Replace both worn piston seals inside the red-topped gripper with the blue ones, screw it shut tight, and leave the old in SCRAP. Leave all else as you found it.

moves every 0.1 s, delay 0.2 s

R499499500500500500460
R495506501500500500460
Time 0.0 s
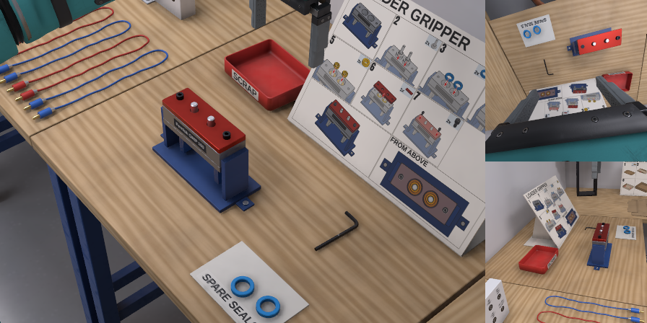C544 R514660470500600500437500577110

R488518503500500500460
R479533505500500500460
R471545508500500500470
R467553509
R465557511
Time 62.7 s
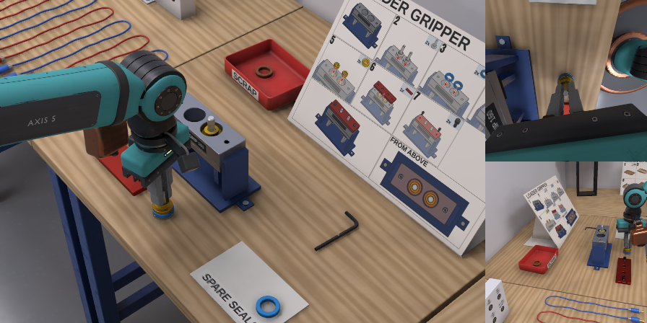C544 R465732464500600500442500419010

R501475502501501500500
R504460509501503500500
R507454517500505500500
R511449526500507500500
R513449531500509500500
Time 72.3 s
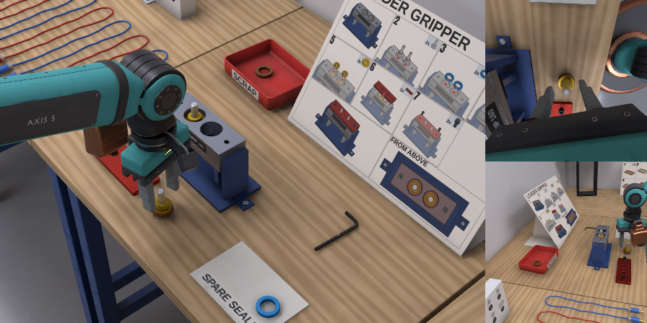C544 R465732464500600500441500419048

R499517499
R499517499
R499512500
hold
hold
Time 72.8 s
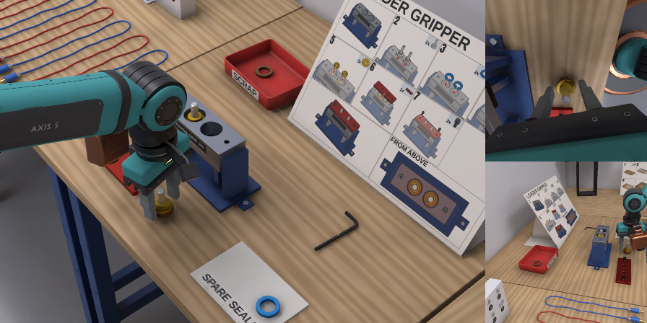C544 R465738464500600500441500419048

R499499499
hold
R499499499500500500460
R499499500500500500460
R499499500500500500460
R500499500500500500490
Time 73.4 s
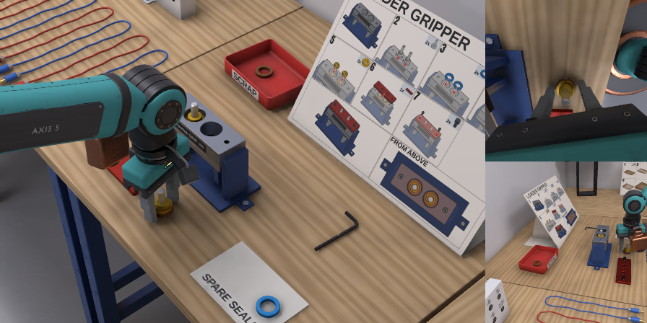C544 R465738464500600500441500419035

R500499499500500500490
R499499499500500500490
R499499499
hold
hold
hold
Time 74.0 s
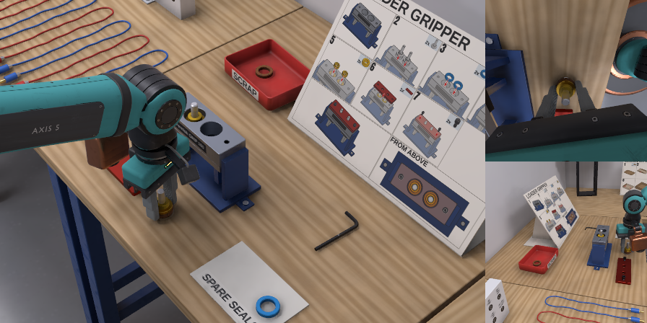C544 R465738464500600500441500419035

hold
R499490499
R499481499
R499473500
R500472500
R500472500
R500471501
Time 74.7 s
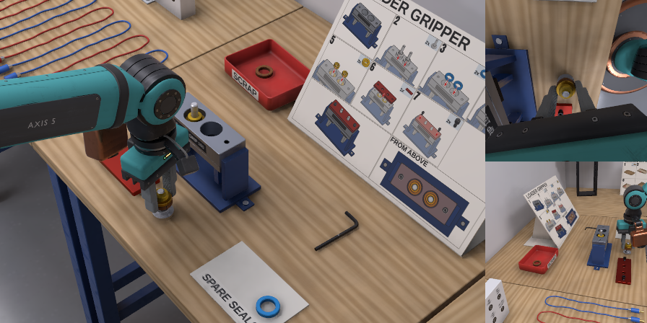C544 R465732464500600500441500419035

R502467505500502500500
R507463513500504499500
R515460524500508500500
R521459535500510500500
R525459541500512500500
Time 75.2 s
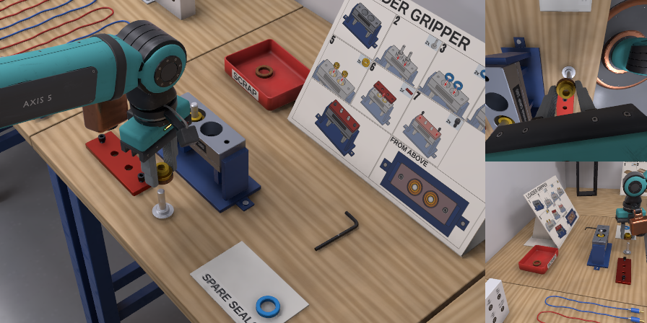C544 R467717468500600500438500422035

R526459544500513500500
R526462546500513500500
R528468548501514500500
R530480551501514500500
R532492553501515499500
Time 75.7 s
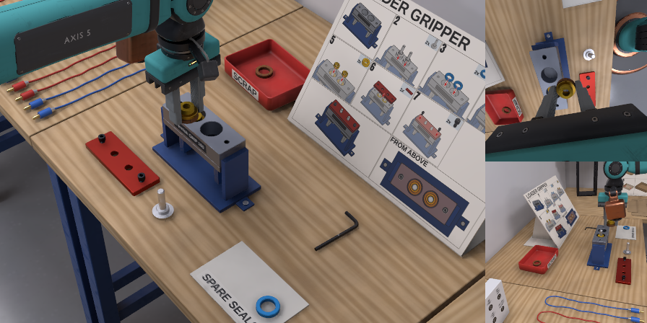C544 R477702485500600499426499433035

R532506553500514499500
R531517552500514499500
R530525551500513500500
R530529550501513500500
R530530549501512500500
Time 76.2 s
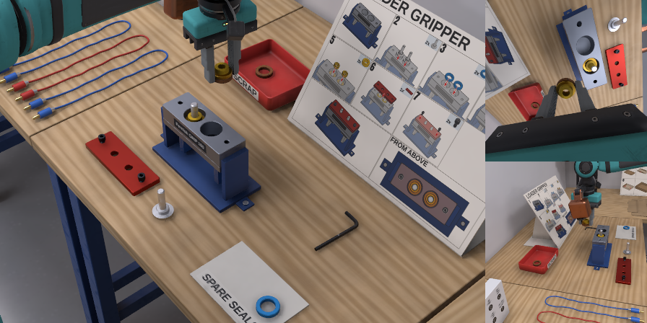C544 R491702507500600499413500451035

R529530549501512499500
R529530549501512499500
R529530549501513499500
R529529548501513500500
R528528545501512500500
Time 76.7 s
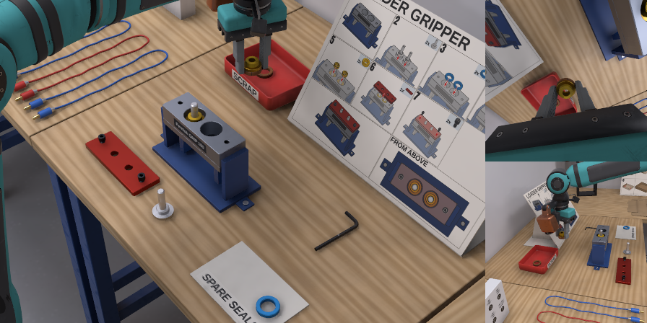C544 R504715529500600499405500468035

R523524538500510500500
R518518529500508499500
R510509517
R505503507
R501499501501500500500
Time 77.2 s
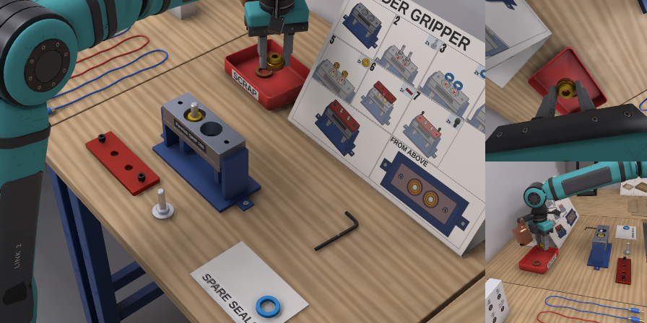C544 R514726547500600499401500484035

hold
hold
R500509498
R500518498
R500526499
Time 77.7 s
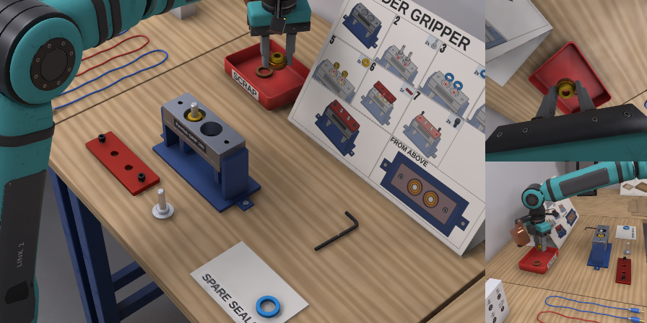C544 R515727548500600500401500484035

R500526499
R499522499
R499516499
R499508499
hold
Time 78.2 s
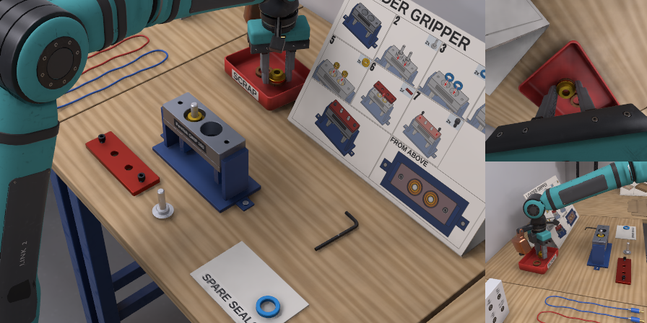C544 R515737548500600500401500484035

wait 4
R500498499
hold
hold
R500498499500500500511
hold
hold
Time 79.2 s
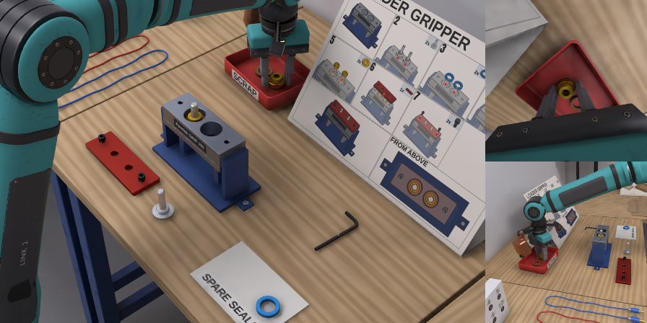C544 R515739548500600500401500484046

hold
hold
hold
R500495498
R500492497
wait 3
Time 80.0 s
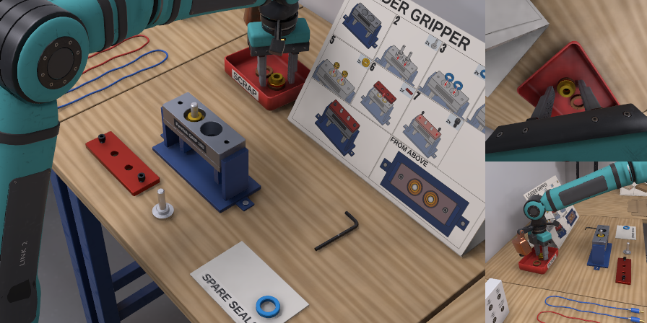C544 R515737547500600500401500484046

hold
R499498499500500500460
R499498499500500500460
R499498499500500500460
R500499499501500500490
R500499499501500500490
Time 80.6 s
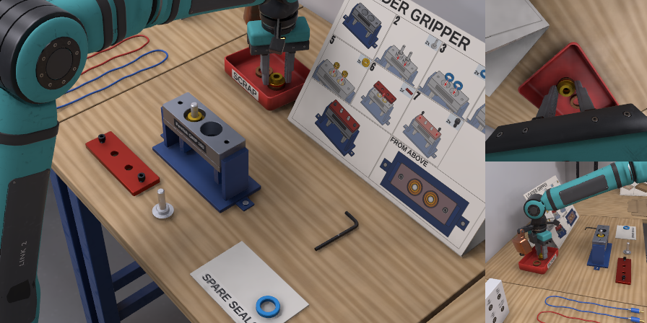C544 R515737547500600500401500484033

R500499499500500500490
hold
hold
hold
hold
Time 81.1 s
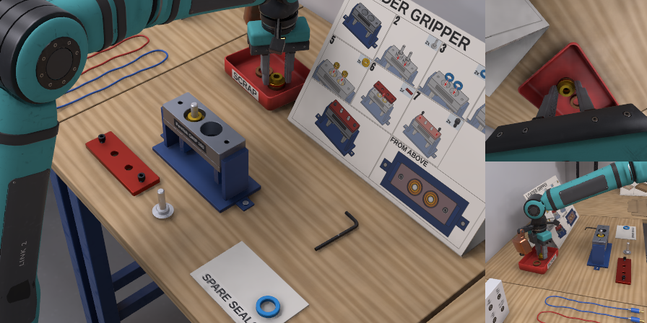C544 R515737547500600500401500484033

hold
R500486499
R499474497
R497462487
R494459474
R491463458
R489467447
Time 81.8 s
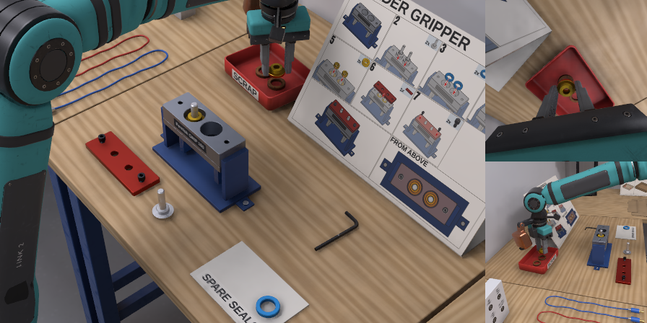C544 R514729545500600500401500484033

R487471440
R487472438500500500500
R486473438
R486473438
R486473439
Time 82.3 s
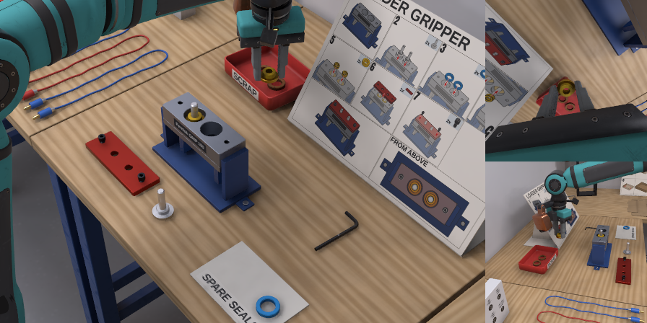C544 R510715522500600500401500484033

R487473438
R487475437
R489479436
R491487434
R495495433
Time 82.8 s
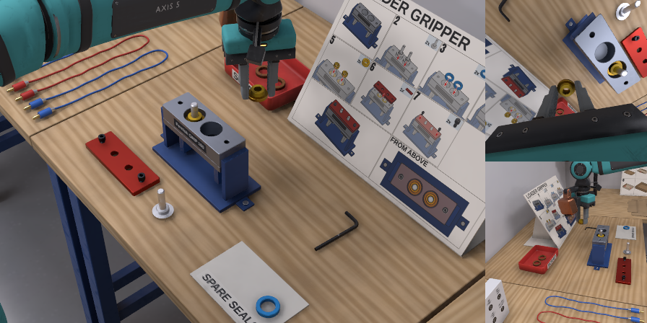C544 R504705496500600501401500484033

R498506433
R501514435
R503521436
R505524437
R506526437
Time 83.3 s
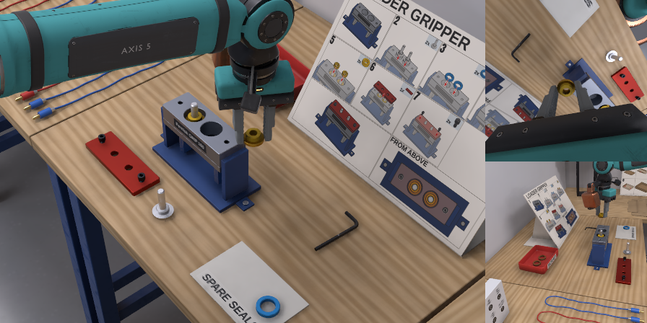C544 R503705468500600501401500484033

R506526437
R506527437
R506526437
R505526438
R506525441
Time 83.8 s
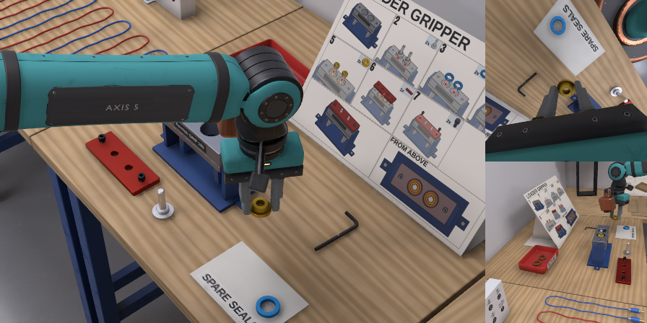C544 R505717441500600501401500484033

R504521450
R504516461
R502509476
hold
hold
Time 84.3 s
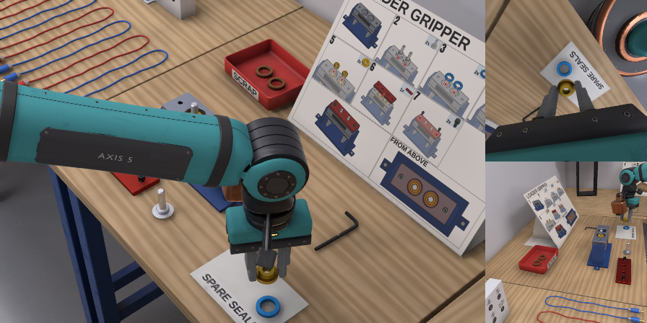C544 R507727418500600501401500484033

hold
hold
hold
hold
R499500500
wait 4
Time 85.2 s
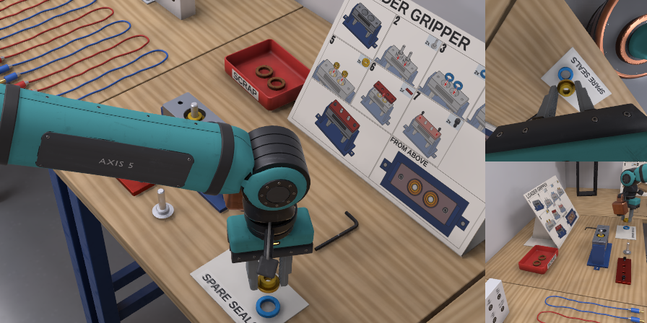C544 R507727418500600500401500484033

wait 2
R499506495
R500514491
R500521491
R500521495
R499517499
R499512500
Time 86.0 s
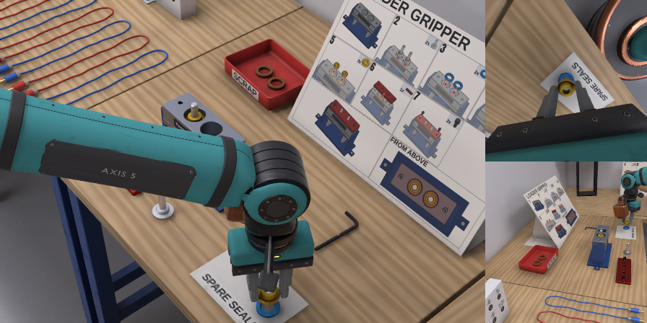C544 R508733415500600500401500484033

R499506500
hold
hold
hold
R499499500500500500513
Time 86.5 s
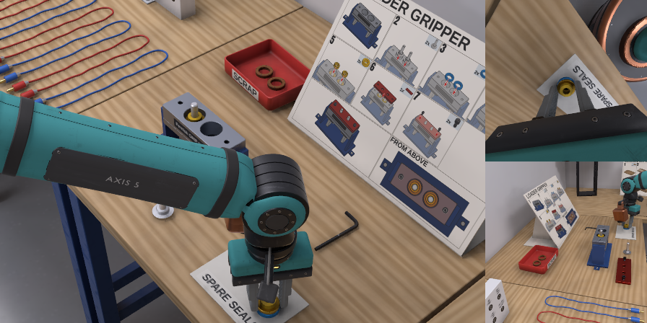C544 R508737415500600500401500484033

hold
hold
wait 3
R499503500
R499507500
hold
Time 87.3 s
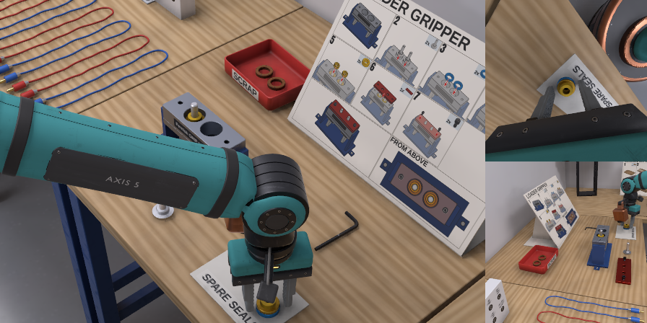C544 R508737415500600500401500484046

hold
hold
R499499500
hold
R499499500500500500484
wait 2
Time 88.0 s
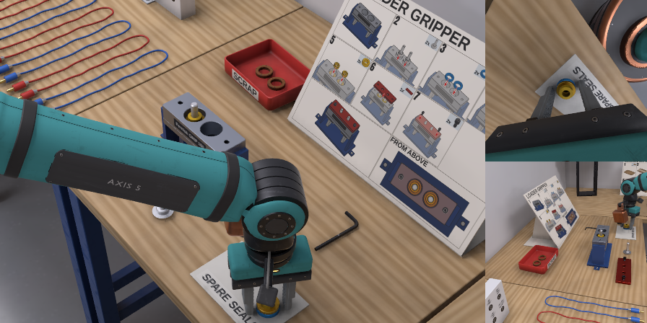C544 R507739415500600500401500484046

hold
hold
R499499500500500500495
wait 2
R499488500
R497477502500499500500
R489468512500494499500
R478468523500489500500
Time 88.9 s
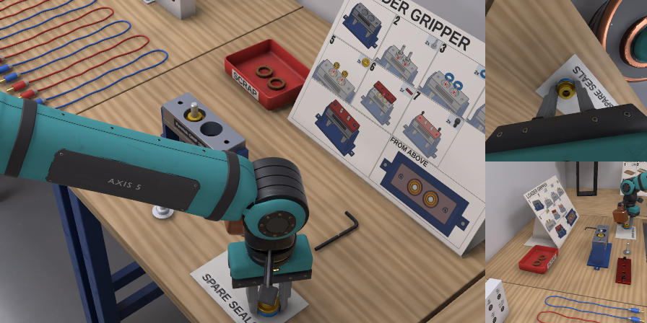C544 R507736416500600500401500484033

R469472535500484500500
R463477540500481500500
R460481544501479500500
R459484545501479500500
R459488545501479501500
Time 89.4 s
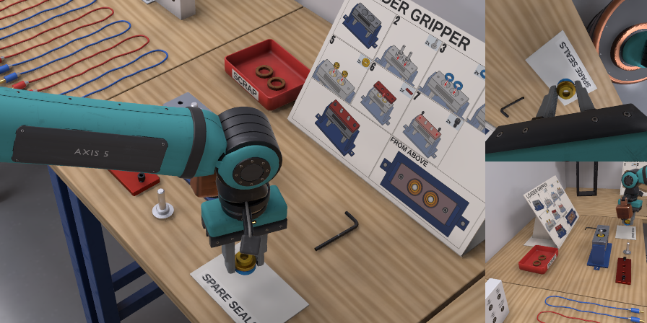C544 R497726427501600499406500465033

R459492546501479501500
R458497546501478501500
R458500546501478501500
R459504545501479501500
R461505543501480501500
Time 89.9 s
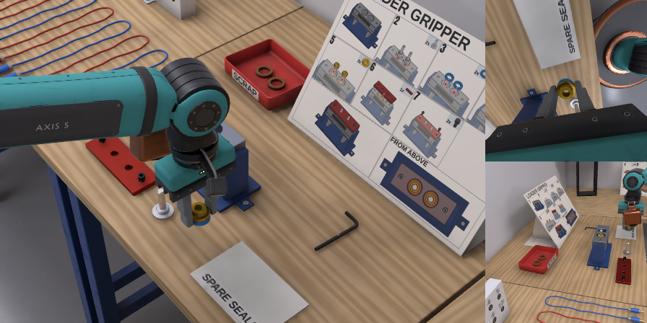C544 R478722449501600499424500435033

R467505536501484501500
R475503528501487500500
R485502516
hold
hold
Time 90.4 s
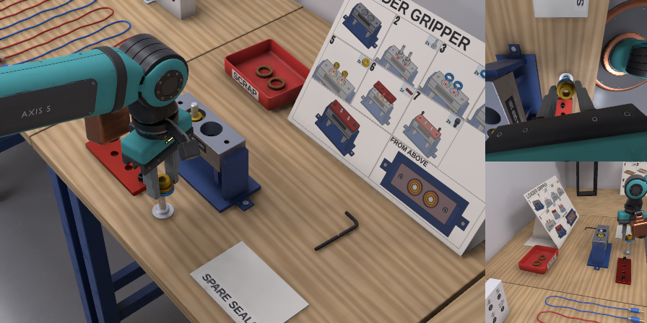C544 R466724463501600500440500420033

hold
hold
R499499500
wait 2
R500505499
R500510499
R500514499
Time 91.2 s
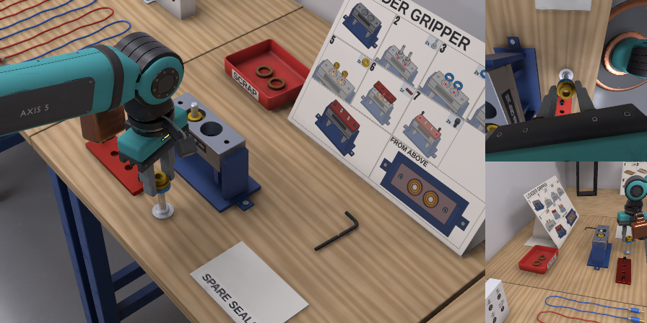C544 R465724464500600500441500419033

R499512499
R499510499
R499510499
R499513499
R500515500
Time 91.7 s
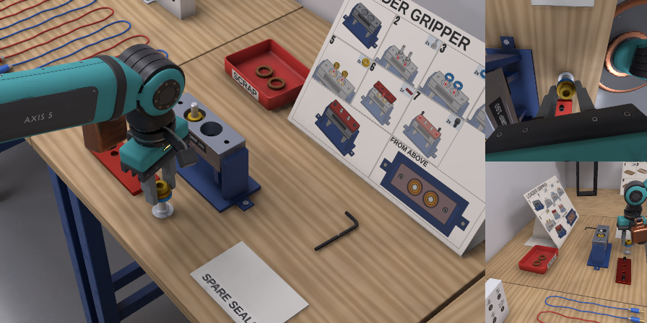C544 R465730464500600500441500419034

R500515500
R499514499
R499512499
R499509499
hold
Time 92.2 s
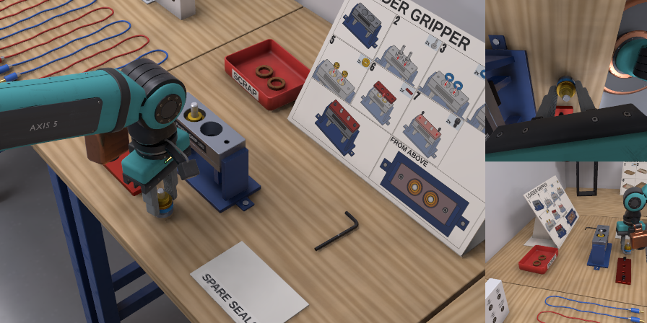C544 R465736464500600500441500419035

hold
hold
R499499500500500500511
hold
hold
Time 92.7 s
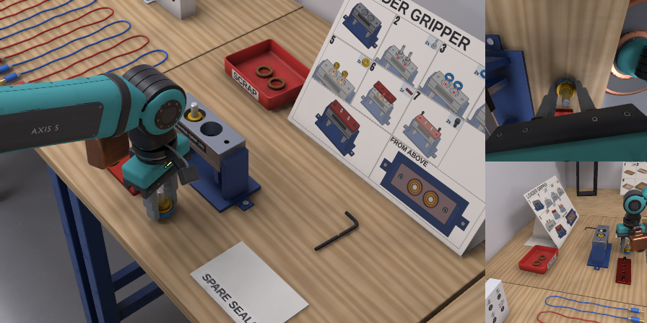C544 R465738464500600500441500419035

R500500499
hold
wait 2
R499492500
R499486500
R499481500
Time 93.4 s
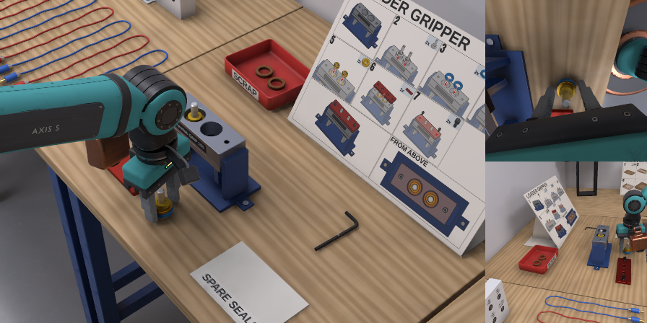C544 R465738464500600500441500419046

R499482499
R500488499
hold
hold
hold
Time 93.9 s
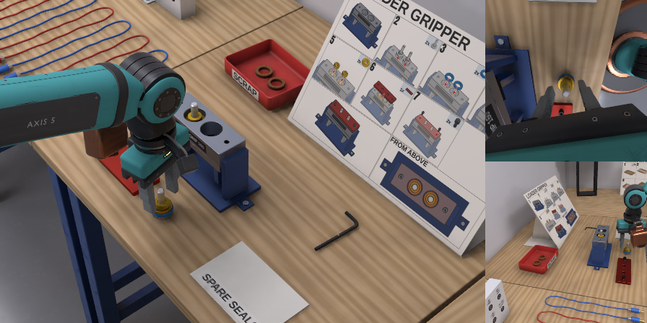C544 R465732464500600500441500419046

R499498499500500500460
R499498499500500500460
R499499500500500500460
R499499500500500500476
hold
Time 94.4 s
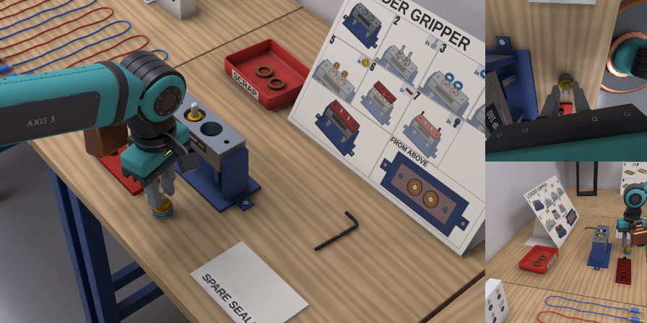C544 R465732464500600500441500419014

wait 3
R500488500
R501476501
R506461506500502500500
R511453511500505500500
R517448518500508500500
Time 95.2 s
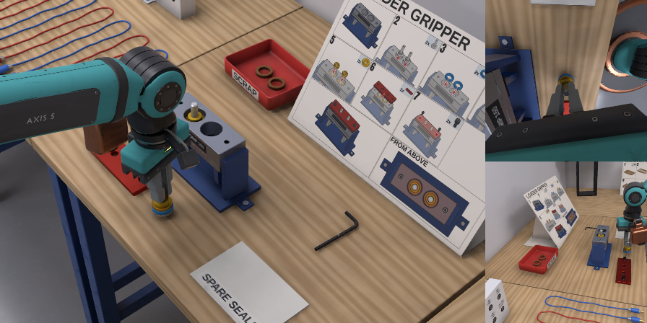C544 R465729464500600500441500419010

R520447522500509500500
R523448525500510500500
R525452527500510500500
R530464531500510500500
R532479534500509500500
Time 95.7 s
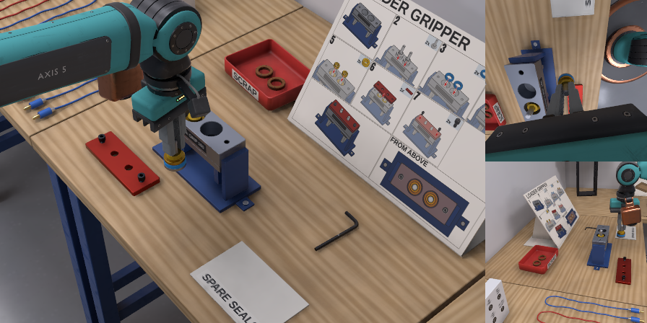C544 R472708472500600500433500426010

R529498530500508500500
R520510521500507500500
R509511510
hold
R500500500
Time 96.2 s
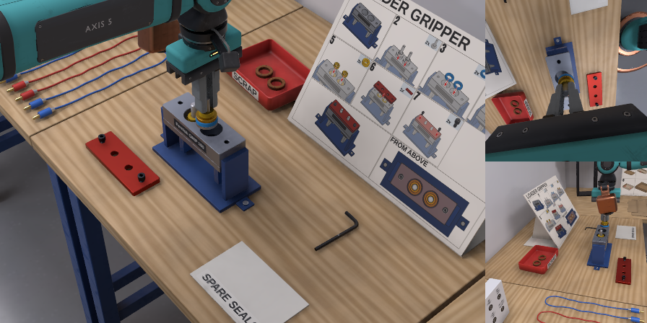C544 R485701485499600499423499436010

hold
hold
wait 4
R500503499
R500506498
R500509498
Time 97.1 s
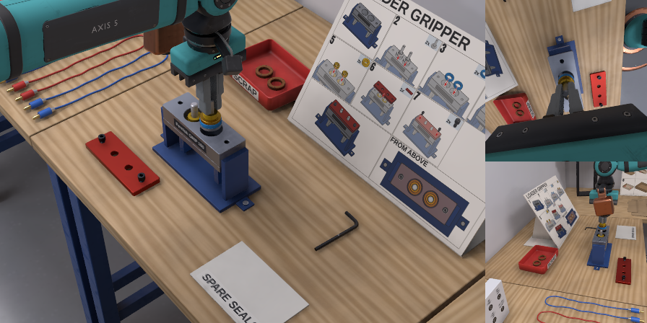C544 R485702485500600500423500437010

R500509499
R500508499
R500509500
R499509499
R499511499
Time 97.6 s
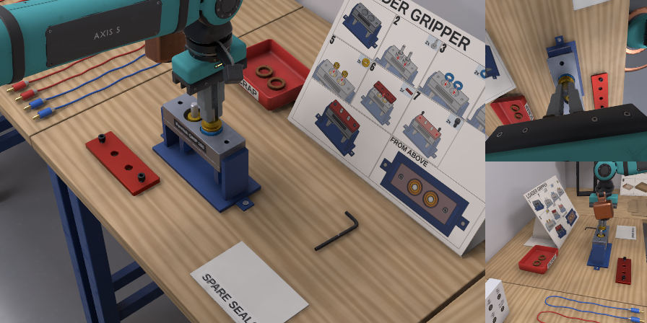C544 R486707485499600500423499437010

R499511499
R499509499
R500506500
hold
hold
